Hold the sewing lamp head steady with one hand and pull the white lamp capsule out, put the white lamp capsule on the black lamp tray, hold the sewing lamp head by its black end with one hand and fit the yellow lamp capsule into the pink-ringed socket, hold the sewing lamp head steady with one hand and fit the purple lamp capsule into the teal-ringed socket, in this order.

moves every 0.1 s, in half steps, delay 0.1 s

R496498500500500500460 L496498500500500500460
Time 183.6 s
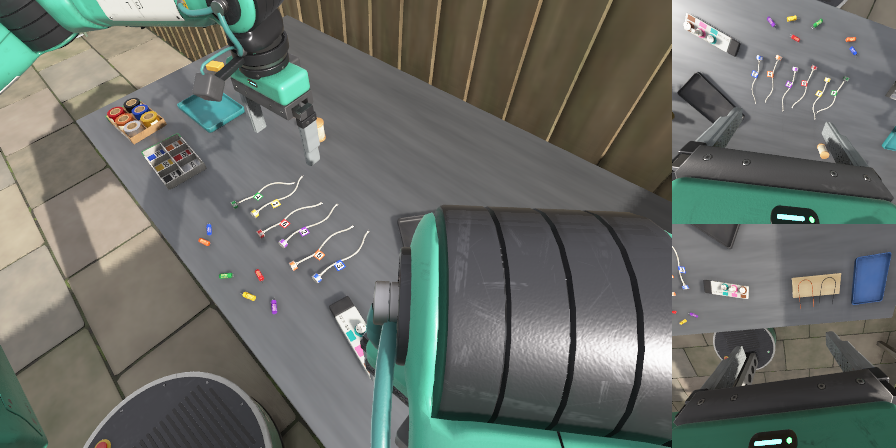C553 R511586263500600500573500432110e493558175 L469596360500600500427501569110e383553394

R492498507500502500460 L500502494498496502460
R483496515500506500460e507492512 L503510486494488504460
R470496530500512500460e514488525 L506520475490480507477
R459498545500516500462e516476535 L510530465487472511500
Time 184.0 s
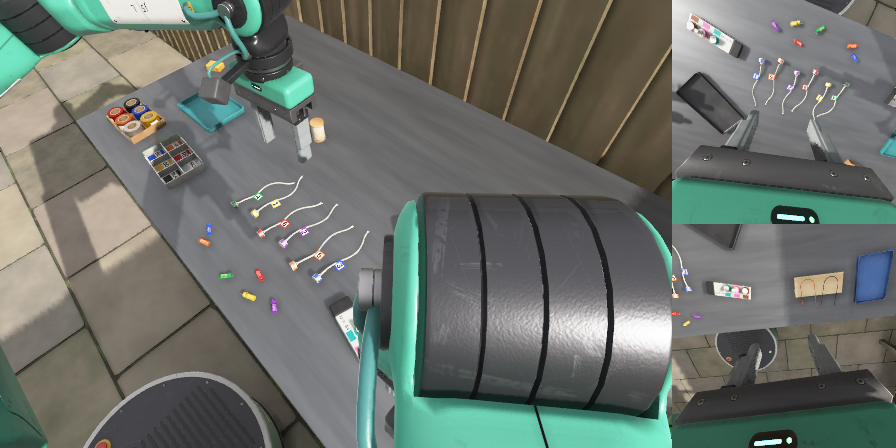C553 R509586266500600500571500430053e494557176 L470597358498600497423501564061e385554393

R452500554500518498500 L513538459483468511500
R450502554500518498500 L515540457481466511500
R450506554500518500500 L515540457481468509500
R452508554502518500500 L515538459480468507500
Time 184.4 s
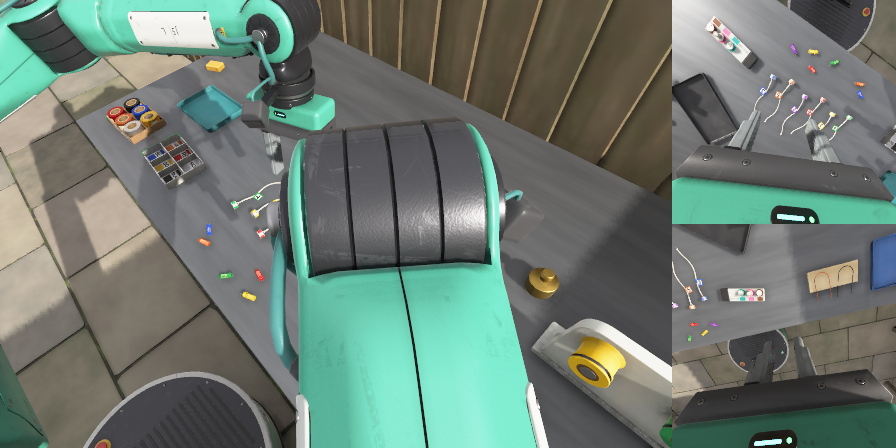C553 R499587277501600500562499421026e497551184 L473606350491598483411500545062e390560390

R452512554502518500500 L513540459480468505500
R452516554500518500500e510458551 L513542459480466505500
R454520553500518500500e508458556 L513542461480466503500
R455524551502518500500e508466556 L513542461478468504500
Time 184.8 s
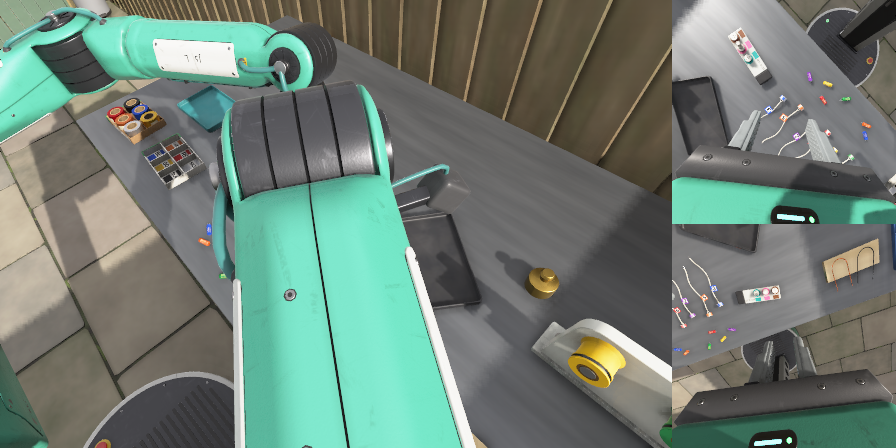C553 R490590288501600499551499414026e499542194 L477615341492594467402500522062e393568389

R457532549502518500500e508472558 L513542461478468502500
R459538545502518500500e508478556 L515544461478468500500
R465544541504518494500e508482554 L513544463478468498500
R470552534509518483500e504482552 L514544465478468498500
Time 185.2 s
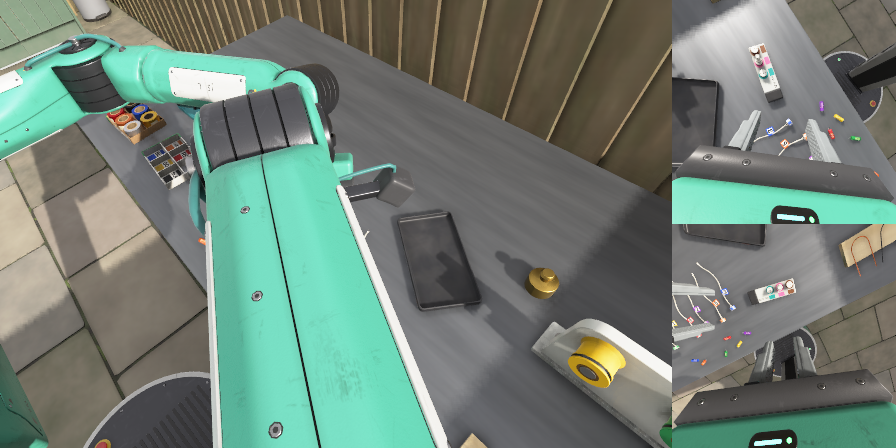C553 R482598298502600500539500408026e501535206 L481624333501588452400500499062e393578390

R478560528510516473500e504482552 L514546465480466497500
R485564519512516467500e512504553 L511548463480466495500
R497566512512512467500e518520551 L512546467479468493500
R504568506512506467500e517526549 L512548469479468493500
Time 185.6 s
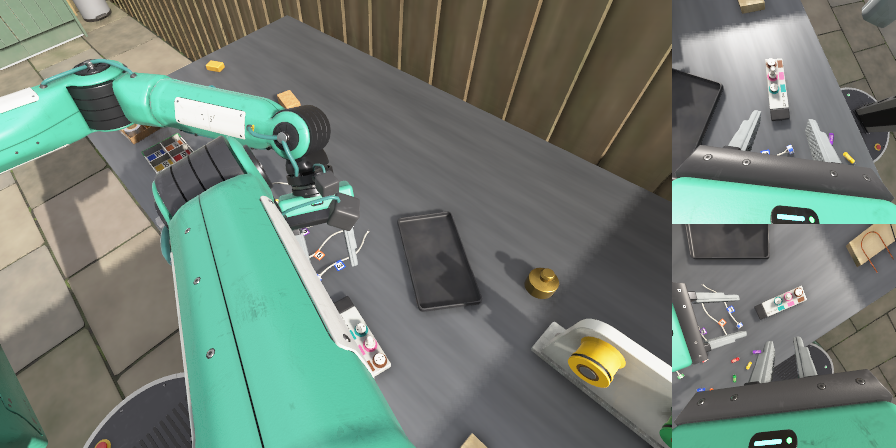C553 R478611304521598505527499404026e502533217 L484634326516579441403500475062e390589392

R510568497510502465500e521538547 L512546471481470491500
R514566493510500465500e525552542 L508544475483472491500
R519564491510500465500e528568534 L507534481487478493500
R525562488510500465500e528584528 L503524488494488496500
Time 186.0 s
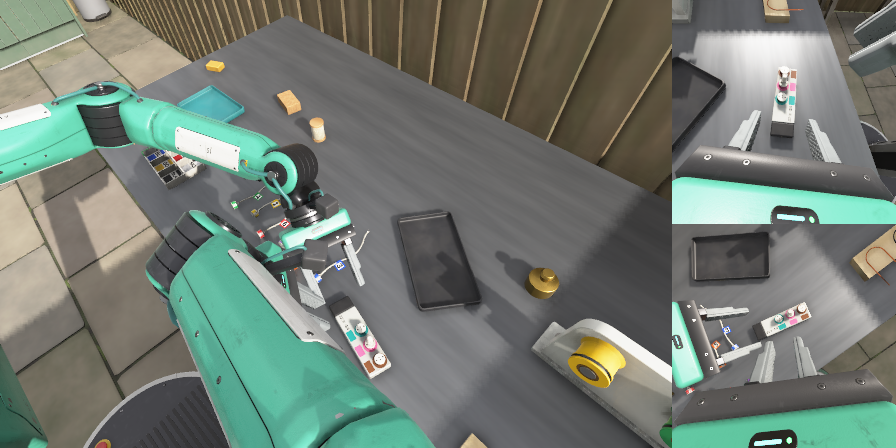C553 R481626303544589511525500403026e507540226 L487644320532570436411500455062e385600393

R529558488510500467500e522578525 L502512496498496498500
R530550492510500469500e514558527
R524536496506500475500
R516522501503498486500
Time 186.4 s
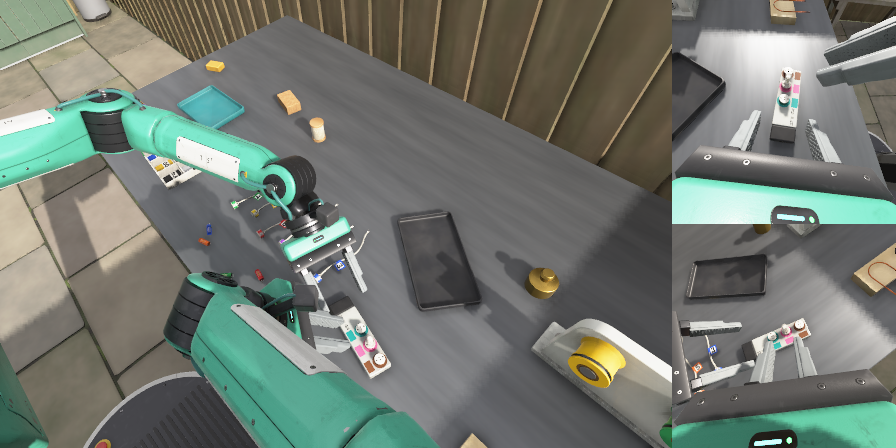C553 R488638301563576517525500403026e511555232 L488646319535568436412500452062e384603393

R510510501 L496498500
hold
hold
hold
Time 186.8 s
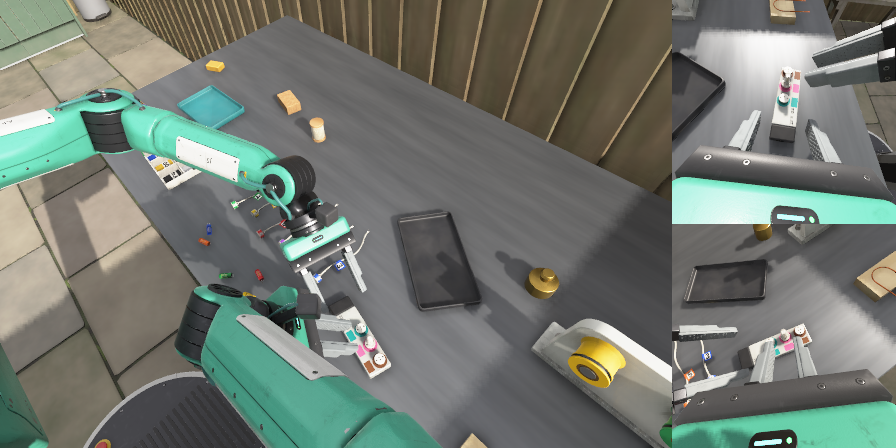C553 R490640301566573518526500403026e512558233 L487646319535568436412500452062e384603393

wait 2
R496498500
R494496500 L496496498
hold
L496496500
hold
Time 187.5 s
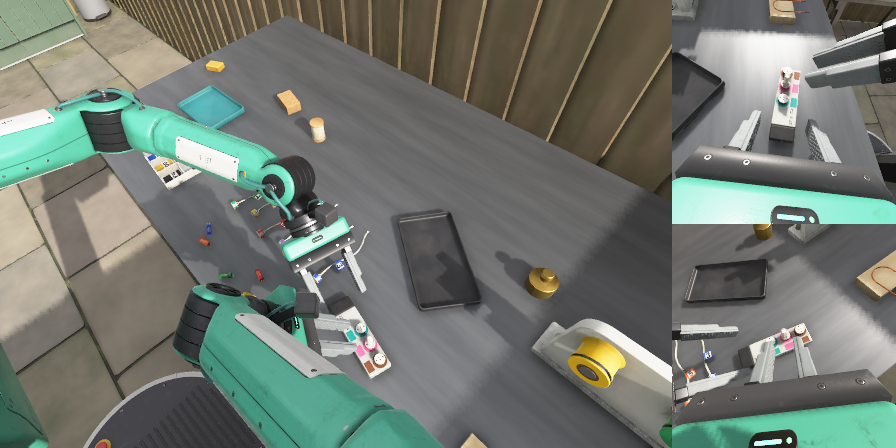C553 R489640302566573518526500403026e512558234 L487646319535568436412500452062e384603393

hold
R502506502 L505516480
R506516502e504524496 L510532465
R514530503e507544487 L508544469500502500500
R520536505e505542490 L503540486500502500460
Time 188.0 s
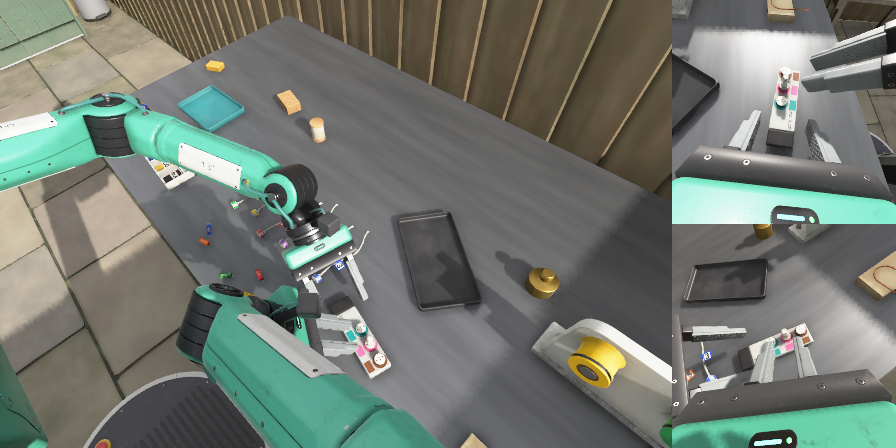C553 R490642302566573518526500403026e512560233 L488650316535568436412500452062e386605391

R523534506 L498526496500500500460
R519526507 L496508500500500500460
R514516505 L496498500500500500461
R508508501
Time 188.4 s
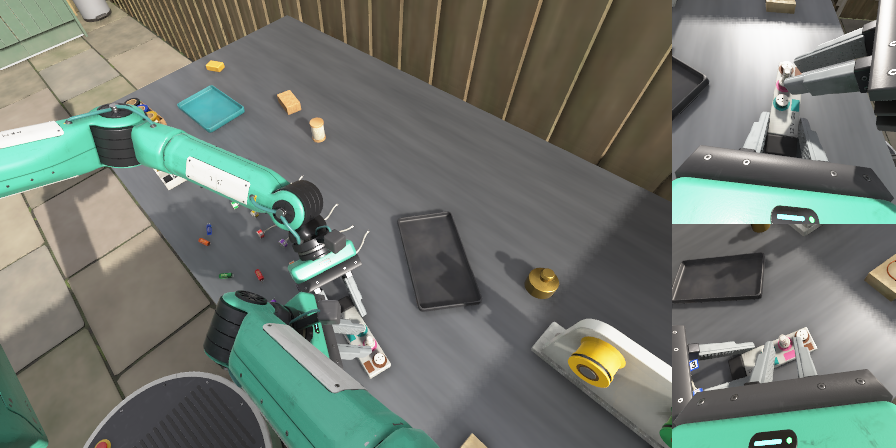C553 R495649303566573518526500403026e513566231 L489656314534568436412500453039e387608388

R502504500500502500500
R498500500
hold
hold
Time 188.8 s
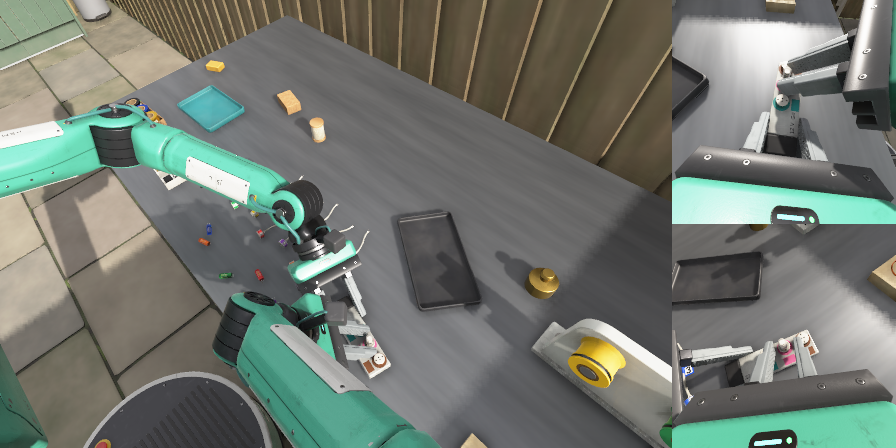C553 R497651303566573517525500403026e513567231 L489656314534568436412500453039e387608388

R498498500500500500474
hold
hold
hold
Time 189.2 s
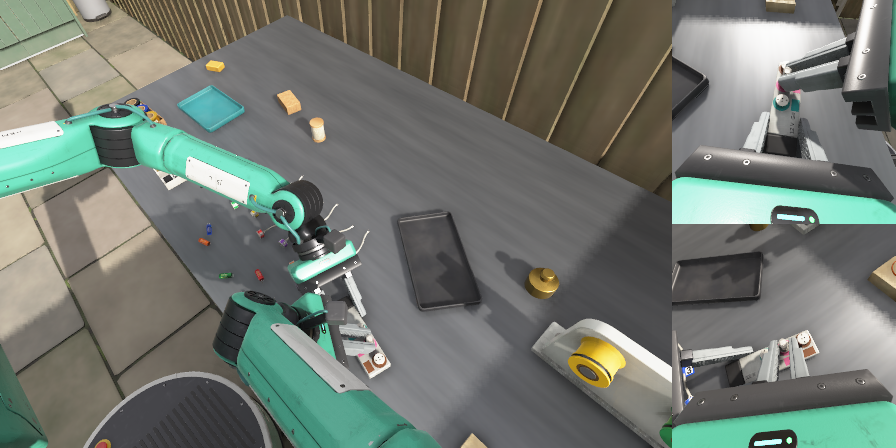C553 R497651304566573517525500403009e513567231 L489656314534568436412500453039e387608388

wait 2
R496496498 L498504500502500500500
L498508500504500502500
R496492500 L498510500506498504500
R496488500 L498512502
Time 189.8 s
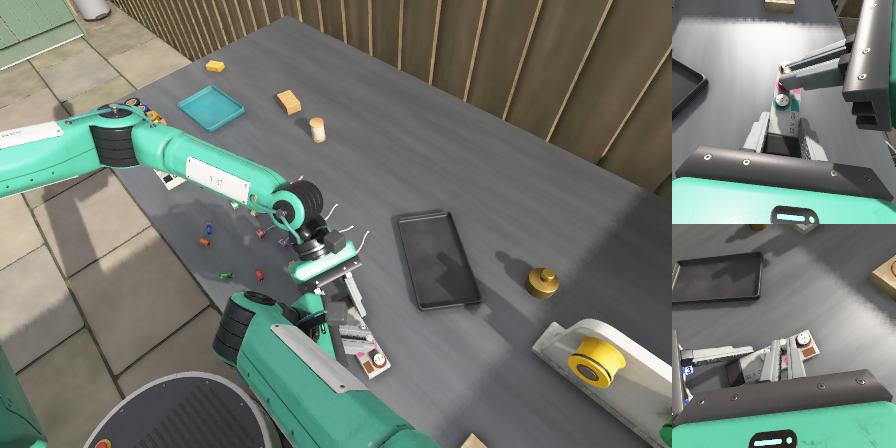C553 R497651303566573517525500403008e513567231 L489656314534569436412500453039e387608388

R496484500
R496480500 L498510502
R496480500 L498508502506500504500
R500480500 L498506502
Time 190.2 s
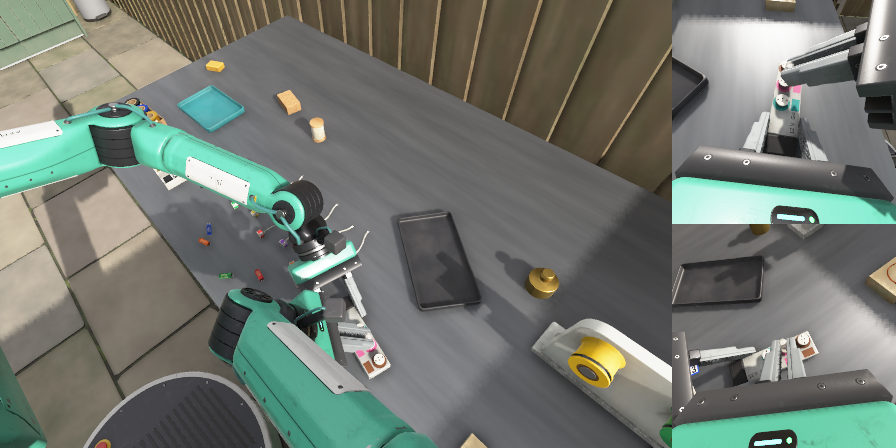C553 R496648303566573517525500403008e513566230 L489656314534569436412500453039e387608388

R500480500 L498504500
R498482500 L498502500
R498488500
L496500500
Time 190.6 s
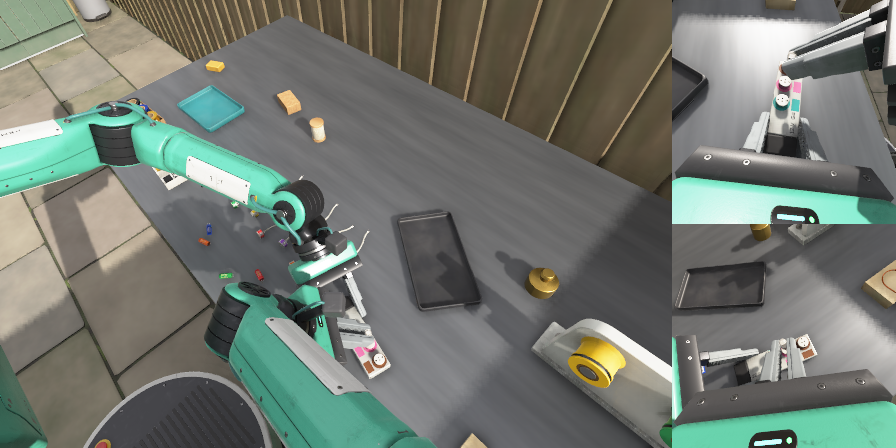C553 R496644304566573517525500403008e513564229 L489656314533570437412500453039e388607388

hold
hold
R498486498
R500474494498502504500
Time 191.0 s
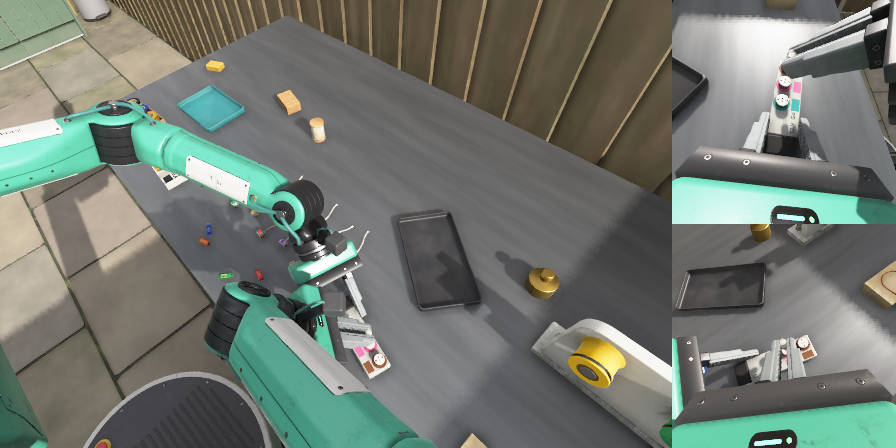C553 R497644303566573517525500403008e513563229 L489656314534570437412500453039e388607388

R507464479495508516500
R516460469494514526500
R523462462494518532500
R532468464494518532500
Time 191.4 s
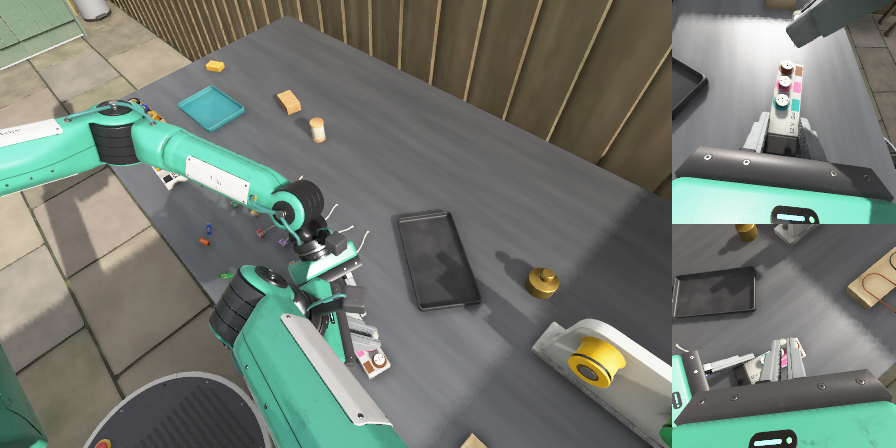C553 R499637299556582510518500402008e511560219 L489656314534570437412500453039e388607388

R542474473496518532500e483494435 L498502502
R547482489496518532500
R549490509496518532500
R546500527498518534500
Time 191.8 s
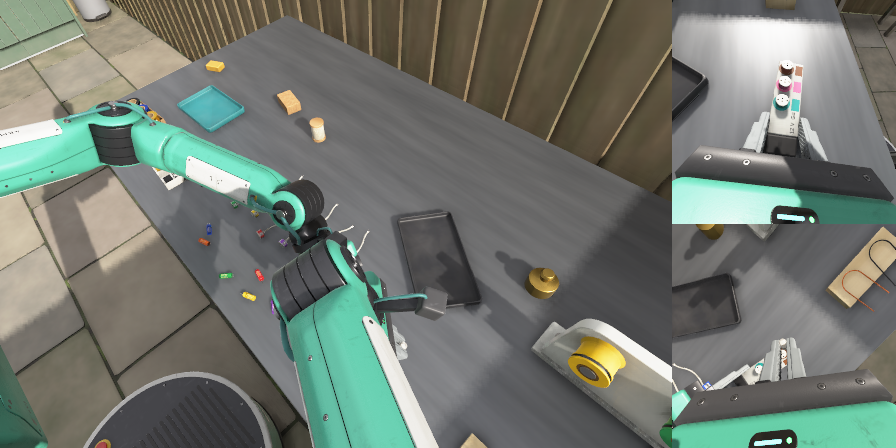C553 R509632294536593502505500400008e508559205 L489656314533570437412500453039e388607388

R539506541500518534500
R533508548502518532500
R528510552504518532500
R524514552504518532500
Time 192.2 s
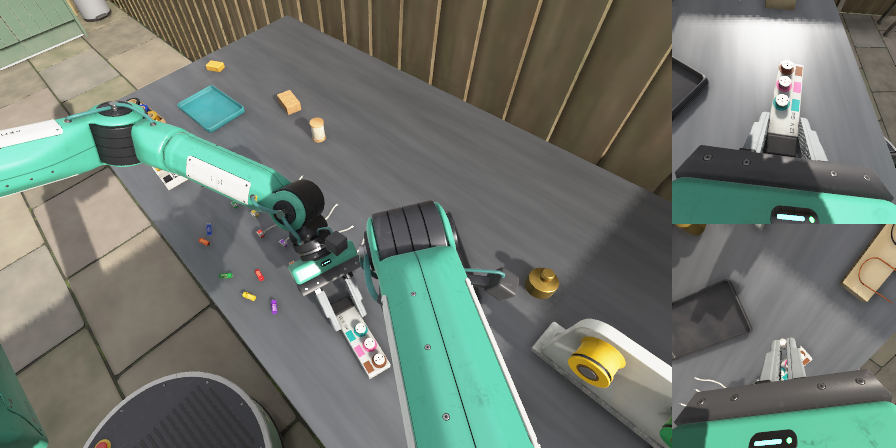C553 R517634303511599499492500400008e510559211 L489656314533570437412500453039e388607388

R522514553504518532500
R520516555506518532500e510514557
R516516557508518532500
R514516555508516532500
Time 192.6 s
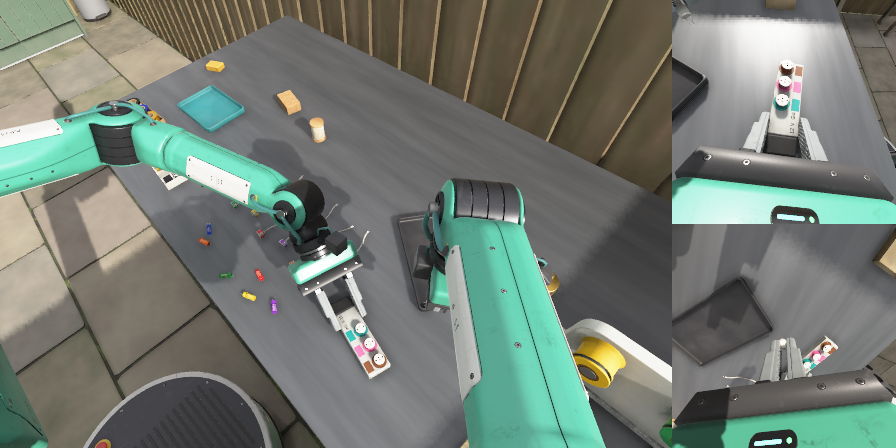C553 R522637315487599502478500402008e512562222 L489656314533570437412500453039e388607388

R514516555510516531500
R514518555510518531500
R512520555512518531500
R510520557512518529500
